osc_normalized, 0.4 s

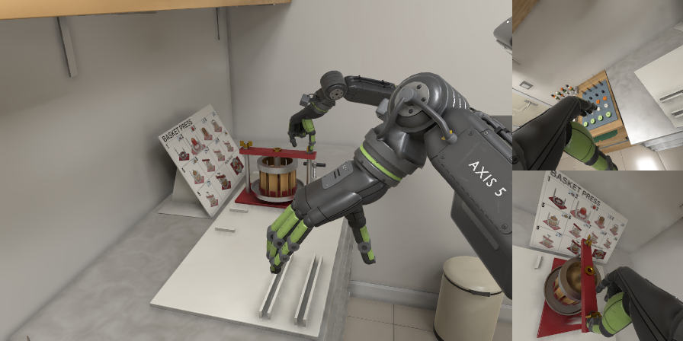R 427 -507 207, 0 0 -100, 75 -66 -1, 31, tips 10 14 125, 15 76 125, 6 44 74, -10 40 66, -21 39 60. L 404 246 318, 0 -1 -100, -100 -1 0, 96, tips 15 12 123, 21 -106 124, 4 -106 125, -13 -107 122, -28 -104 102. Base. Camera 436 694 626, 10 -92 -39, -99 -10 -4

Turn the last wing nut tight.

[0.080, -0.151, -0.003, 0.000, 0.000, 0.000, 0.63, 0.022, 0.018, 0.000, 0.000, 0.000, 0.000, 0.000, 0.000, 0.000, 0.000, 0.000, 0.000, 0.000, 0.000, 0.000, 0.005, 0.004, -0.002, 0.000, 0.000, 0.000, -1.00, 0.000, 0.000, 0.000, 0.000, 0.000, 0.000, 0.000, 0.000, 0.000, 0.000, 0.000, 0.000, 0.000, 0.000, 0.000, 0.000, 0.000, 0.000]
